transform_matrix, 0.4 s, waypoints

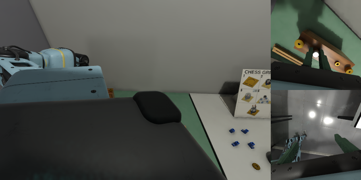R 350 -508 434, 0 0 -100, 0 -100 0, 110. L 3 748 122, 1 1 -100, 100 2 1, 18. Base. Head 70 40. Camera 80 80 622, 26 72 -64, 94 -34 0
right matrix: 1.000 -0.002 0.003 0.350 -0.002 -1.000 -0.002 -0.508 0.003 0.002 -1.000 0.434; gripper: 0.110
left matrix: -0.023 1.000 0.007 0.003 1.000 0.023 0.008 0.748 0.008 0.007 -1.000 0.122; gripper: 0.018
base: 0.000 0.000 0.000
head: 1.220 0.700

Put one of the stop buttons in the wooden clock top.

left gripper: 0.042
